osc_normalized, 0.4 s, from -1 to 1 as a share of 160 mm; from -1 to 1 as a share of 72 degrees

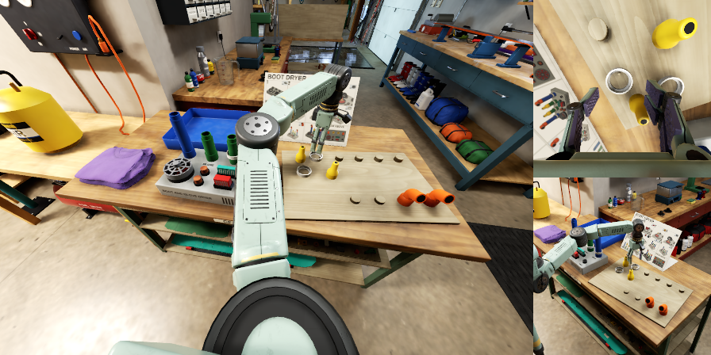R 868 -105 91, -1 0 -100, -96 30 1, 74. Base. Camera 235 13 519, 69 11 -72, 16 -99 0

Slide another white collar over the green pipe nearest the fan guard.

[0.003, -0.012, -0.155, 0.000, 0.000, 0.000, -0.23, 0.000, 0.000, 0.000]
